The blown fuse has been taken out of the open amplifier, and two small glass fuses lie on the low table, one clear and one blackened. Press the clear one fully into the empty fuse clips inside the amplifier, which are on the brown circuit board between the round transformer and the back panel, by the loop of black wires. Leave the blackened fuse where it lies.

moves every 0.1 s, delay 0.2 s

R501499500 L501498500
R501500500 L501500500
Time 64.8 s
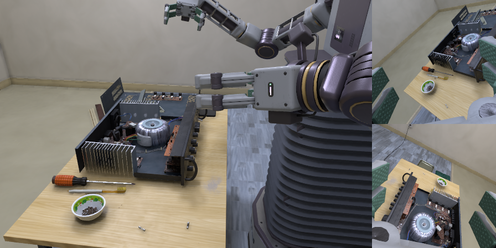C527 R498535527485534407402484509112e594565582 L516541368438528573578514560112e632584344

R501505501e499507499 L501506500e499507499
R501512501e499514499 L501513501e499514499
R501520500e499521499 L501519501e499520499
R501524500e500523499 L501523500e500523501
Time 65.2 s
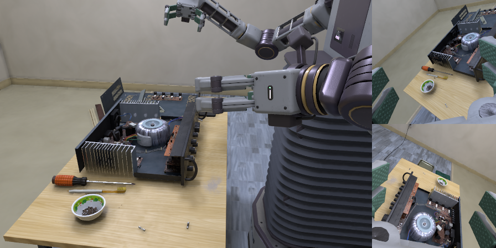C527 R498538527485535407402484510112e594568582 L517545368438528573578514560112e632587344

R501526500e501524499 L501525500e500524502
R501522501e500522499 L501522500e500522500
R501520501e499521500 L501520500e499521499
R501519500e499521500 L501519500e499521498
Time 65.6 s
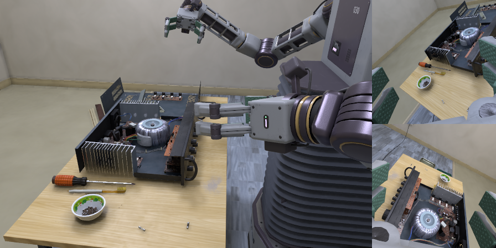C527 R498549527485534407402484509112e595577582 L516555368438528573578514561112e632596345

R501520500e499522499 L501519501e498521499
R501519500e499521499 L501519501e499521499
R501520500e499521499 L501520500e499521499
R501519500e499521500 L501519500e499521499
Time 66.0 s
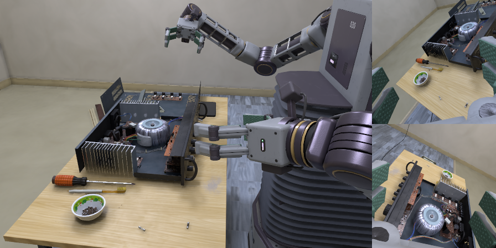C527 R498558527485534407402484510112e594586582 L516564368438528573578514561112e632605345

R501520500e499521499 L501519500e499521499
R501519501e499520499 L501519500e499520499
R501518501e499520499 L501518500e499519499
R501514500e498518500 L501514501e497518497
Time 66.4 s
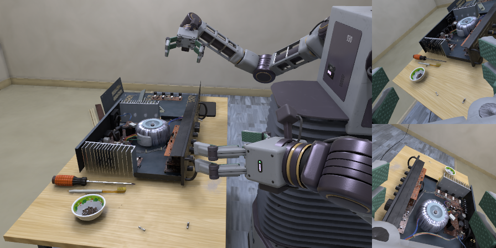C527 R498566527485534407402484509112e594593582 L517572368438528573578514561112e632612345

R501509500e497514500 L501509501e496514496
hold
hold
L501498500
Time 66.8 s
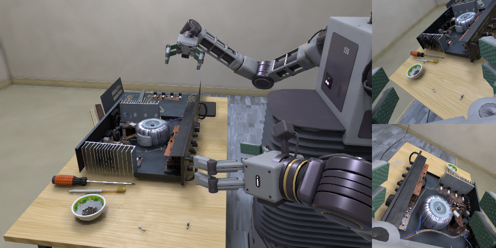C527 R498572527485534407402484510112e594601582 L517578368438528573578514560112e632620344

hold
hold
L496503502499499498460
L491508504497498496460
L483516507494496492460
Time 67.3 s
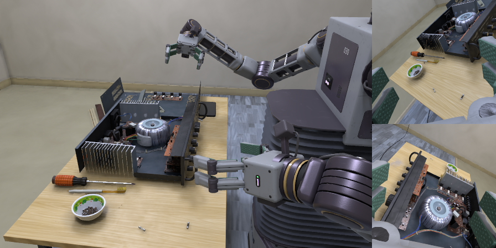C527 R498571527485534407402484510112e594601582 L517578368438528573578514560112e632620344

L476522509491494488460
L471526511490493486468
L469527512490493486500
L469528512489493485500
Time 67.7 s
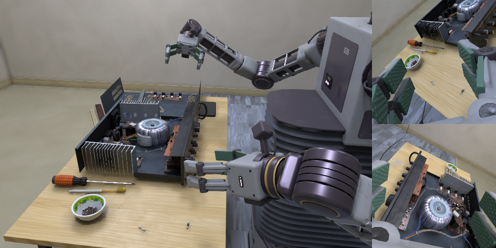C527 R498571527485535407402484510112e594601582 L508586372439544566576509564056e627613335

L469527512489493485500
L472524511490493487500
L474523510491493488500
L478520508492494489500
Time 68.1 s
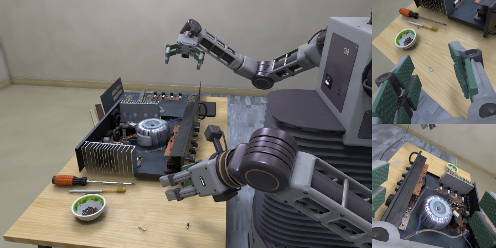C527 R498571527485535407402484509112e594601582 L496597376444563554572504569051e618602326

L482516506493495491500e470476493
L485512505494496493500e473484498
L486512505495496494500e474494504
L486512505495496493500e472507512
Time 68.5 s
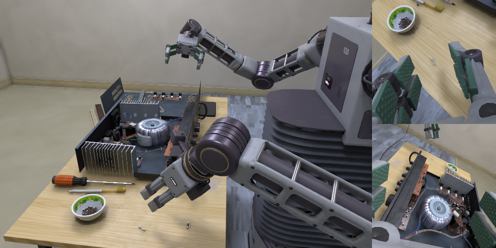C527 R498571527485535407402484509112e594601582 L485607380452578541566501575051e601588320

L485514506495496492500e468518520
L483514507494496492500e466522525
L484514508494496492500e468520526
L487510507495497494500e474512521
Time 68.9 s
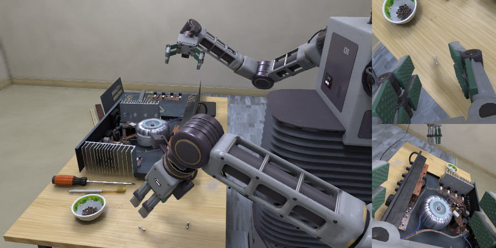C527 R498571527485535407402484510112e594601582 L479613382460586532562500578051e589593327

L491507505497498496500
L496503502498499498500
hold
hold
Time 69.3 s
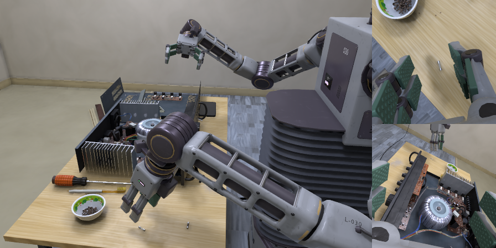C527 R498571527485534407402484509112e594601582 L473618385466591525559500581051e581596333

hold
hold
L501498500
L502497500
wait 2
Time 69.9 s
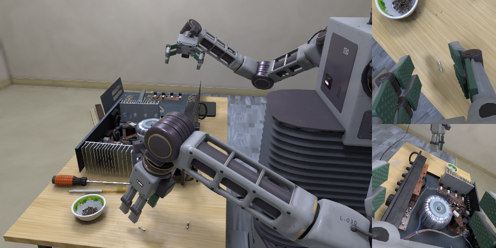C527 R498571527485534407402484510112e594601582 L473618385466591525559500581051e581596333

hold
L500500501500500500473
L499503502
L498508503
L497512504
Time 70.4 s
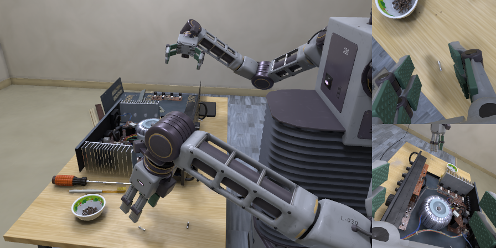C527 R498571527485534407402484509112e594601582 L473618385466591525559500581044e581596333

L496515505
L495517504
L496516504
L497514505
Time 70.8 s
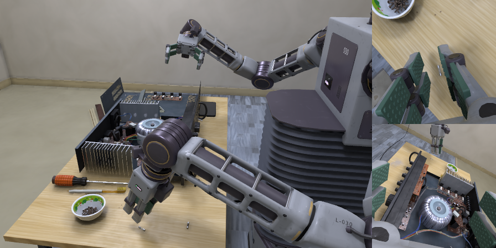C527 R498571527485534407402484510112e594601582 L472623386466591525559500581024e581597335

L498510503
L499505502
L500501501
hold
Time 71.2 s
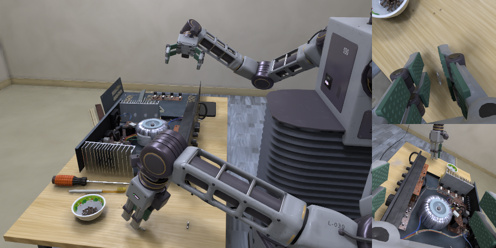C527 R498571527485534407402484510112e594601582 L470629388466591525559500581024e580599337

L501499500
hold
L501499500500500500492
L500500500
L499502501
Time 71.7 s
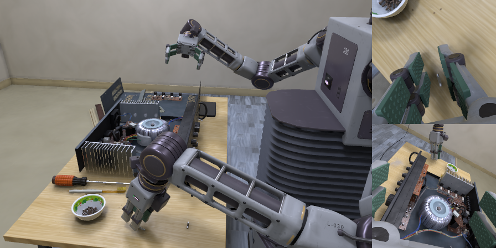C527 R498571527485534407402484510112e594601582 L470630388466591525559500581023e581600337

L499504502
L498505502
L498505502
L499503501
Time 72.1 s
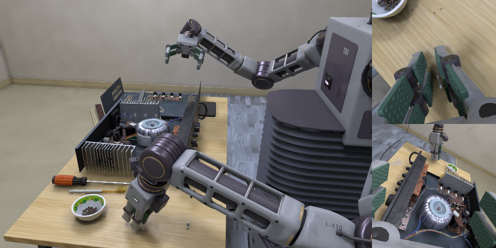C527 R498571527485534407402484510112e594601582 L469632389466591525559500581016e580600338

hold
L500500500500500500492
L500500500500500500492
L500500500500500501492
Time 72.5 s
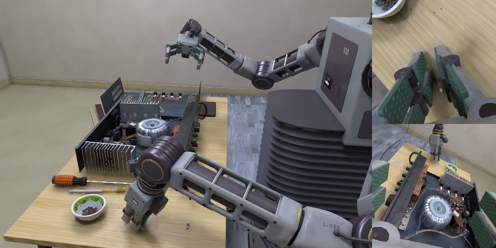C527 R498571527485534407402484510112e594601582 L469633389466591525559500581016e580601338

L501500500500500501494
hold
hold
hold
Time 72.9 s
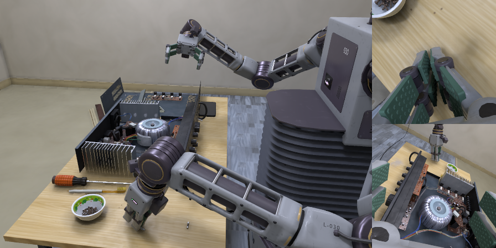C527 R498571527485534407402484510112e594601582 L469633389466591525559500581004e580601338

hold
L501498500500500500500
L501495500
L503489500500502500500
L506483500500504500500
L511480501500507500500
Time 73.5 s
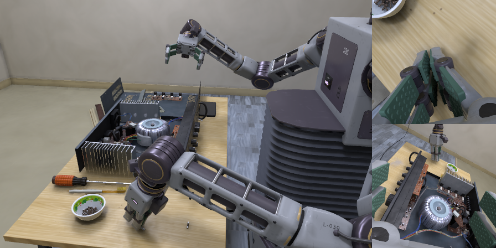C527 R498572527485534407402484509112e594601582 L469632389466591525560500580004e580600337

L513480501500508500500
L512484501500507500500e502498497
L508490501501505500500
L504495501
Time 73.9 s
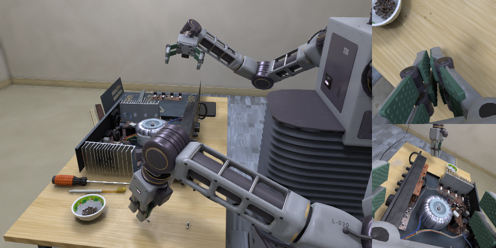C527 R498571527485534407402484509112e594601582 L474625389468591528567501574004e581598335

L502497500500501499500
hold
hold
R503499498501499503500 L508499503500503500500
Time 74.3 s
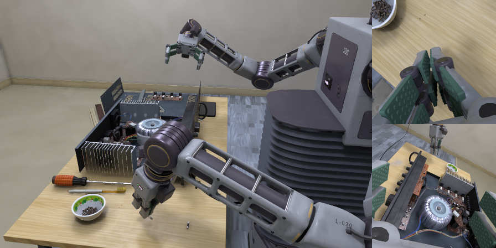C527 R498571527485534407402484510112e594601582 L474623390470591529569500572004e581598335

R505500496503498507500 L518499505500506501500
R508502494505496512500 L532498509500510501500
R511503492507495515500 L542498512500514500500
R512504491508494517500 L548499515500516499500
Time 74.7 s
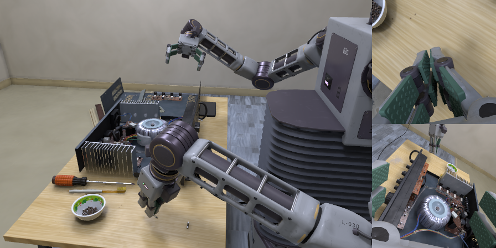C527 R499572526485537408404474506112e595602582 L482624392471590532575500566004e586596331

R512503491509494517500 L550499515500517499500e524493486
R512503490509493517500 L550498517500518499500e523493488
R512504490509493517500 L548498520500518499500e517493491
R512504491508493516500 L542497527500518499500e508497496
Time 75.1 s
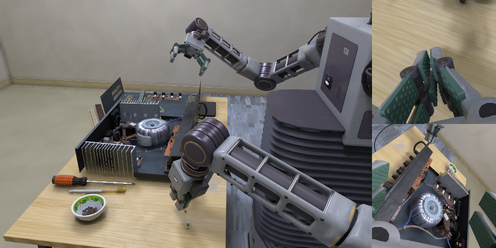C527 R504574521483544412413451493112e598603583 L502624398480591537588501547004e597593324

R512504491508492516500 L536497535500519499500e497505503
R512503491509492516500 L527496541501517499500e486512511
R512504490509491516500 L520497545501514500500e480518517
R511503491509491516500 L513498548500510500500e475522523
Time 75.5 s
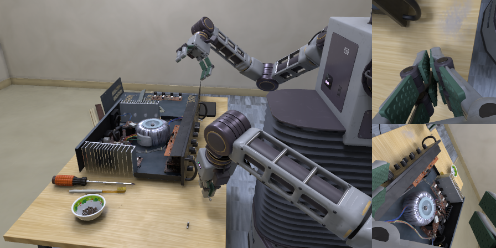C527 R509576517481551416429434476112e600604584 L517623411491591541597500523004e597593324

R512503491509491515500 L509500549500507500500e472524529
R512503491509491515500 L506501549500506500500
R512504490509490515500 L505503548501505500500
R512503490509490515500 L502505545
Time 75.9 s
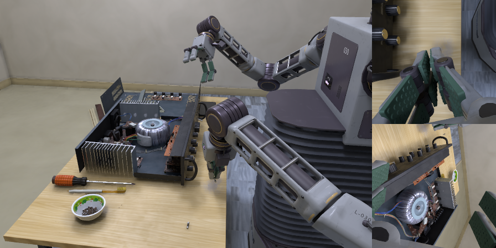C527 R513578513479557421449424458112e602604585 L522623432496591541599500511004e586602335

R512503490509490514500 L500507540500502501500
R512503491509490514500 L499509534500501501500
R512503491510489514500 L499511529
R512503490510489514500 L499512520
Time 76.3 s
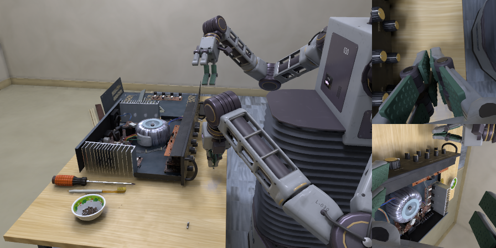C527 R518580509478563426473423442112e603604586 L522627449497591541600500507004e578609348

R512503490510489513500 L500512512e500509511
R512503490509489513500 L500510506
R511503491509489512500 L500507503
R509502493507491509500 L500503501
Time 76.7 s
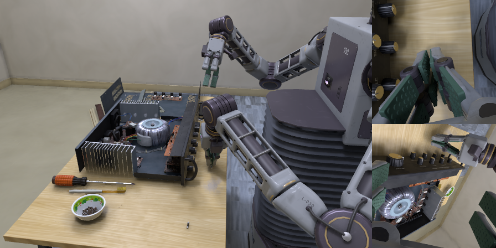C527 R523582505476569432499430429112e604603587 L522632455497591542600500507004e577612353

R506501495505494506500 L501502500
R504500497503497504500
R502499499501499501500 L500500500
hold
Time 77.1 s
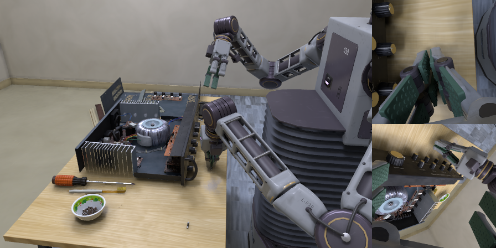C527 R525583503475572435512436424112e603603587 L521633456497591542600500507004e577613353

hold
hold
hold
R501498500
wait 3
L501500500500500500510
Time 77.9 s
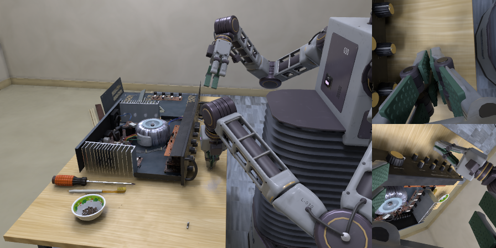C527 R525583503476572435513436424112e603602587 L521633456497591542600500507004e577613353

L501500500500500500508
hold
hold
hold
hold
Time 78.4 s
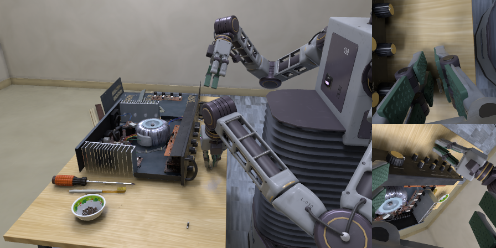C527 R525583503476572435513436424112e603602587 L521633456497591542600500507014e577612353

R501498499501498502460 L500498498
R501499499503496504460 L501494496
R501499498506493507460 L502485493501500500500
R501499497508490509460 L504475490
R501500495509488510471 L505465487
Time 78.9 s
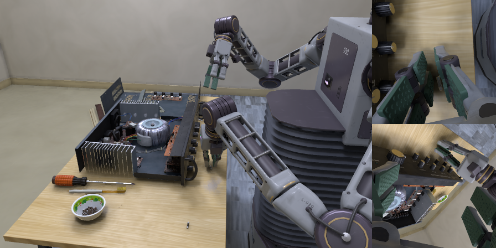C527 R525583503475574437520441422073e603602587 L522631454497591542600500507014e577612352

R501502492509488511500 L507459485
R502503489509488511500 L507457481e495489492
R503503486509487510500 L506458476500498500500e498489490
R502504483510487510500 L503465467500496500500
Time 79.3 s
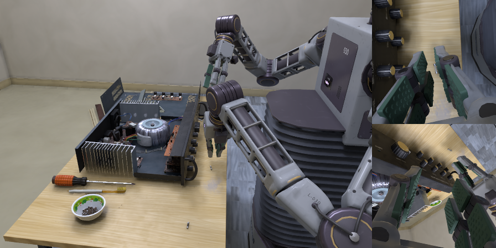C527 R525584500474578443542456421045e599600587 L524615448497590542600500507014e575607348

R502506480510487510500 L501472459500494499500
R503507477510487510500 L499476452500492499500
R503509474510486509500 L498477450500491500500e524482471
R503510472510486509500 L496480451501491500500e527484473
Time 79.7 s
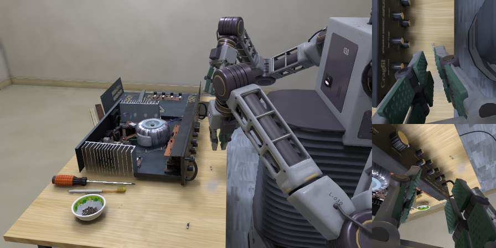C527 R526587491473582450562475426045e593598583 L524603432493590542599500516014e580600337

R503511470509486508500 L494484452502491500540e529486476
R504512470509487508500 L492490453502490501540e530491480
R503512470509487507500 L490493454503489501540e530498487
R503513469509487507500 L488495454504489501540e528505493
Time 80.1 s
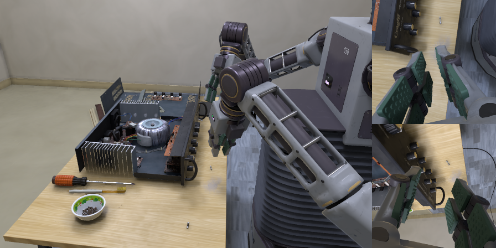C527 R527592479473586456578493438045e585597577 L521596411486589543596500529033e593594327

R503514468509486507500 L487496453504489502540e526509498
R504517469510486507500 L487496454504489502540e522512502
R504517470510486507500 L488496455504489502500e517512504
R504518471509485507500 L490496463503491502500
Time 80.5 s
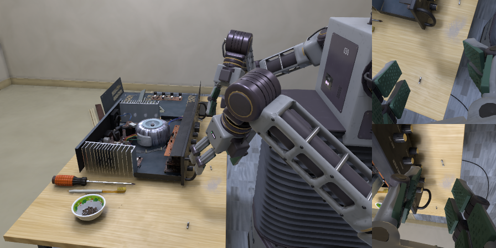C527 R528599465472589464589509455045e577596568 L516595392477586547590500544102e604598325

R503519474509485506500 L493498475501493501500
R502520478510485506500 L496498487500496500500
R502521481510485505500
R502521485509485505500
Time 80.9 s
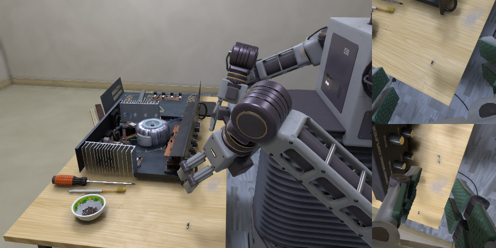C527 R528607455472591470594521474045e572595561 L512594381472584547585500552112e608601326

R502521489509486504500
R502517494507489504500
R502510497504492503500
R501504499502496501500
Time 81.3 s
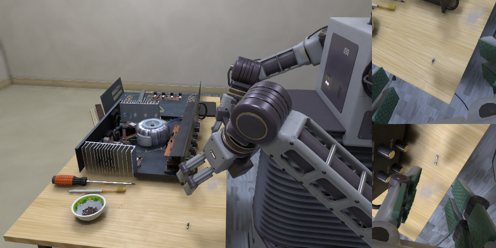C527 R529617448471593477596529500045e568593555 L512594380472584547585499553112e608601326

hold
hold
hold
hold
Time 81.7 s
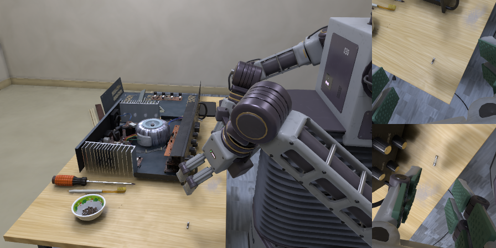C527 R529618448471593478595530504045e568593554 L512594380472584547585500553112e608601326

hold
R501499501
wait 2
R499501500501500499471
R498504499502500497500
R495508496504500494500
R492513494506500492500
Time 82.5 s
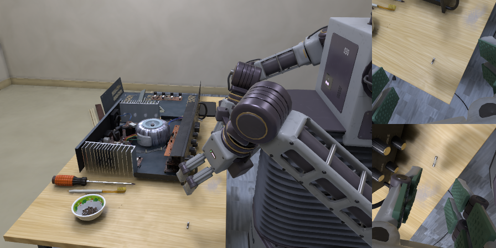C527 R528619448473594479596528504030e567593553 L512594380472584547585500553112e608601326

R491516493507501491500
R491517493507501490500
R490516493507500490500
R491514494506500491500
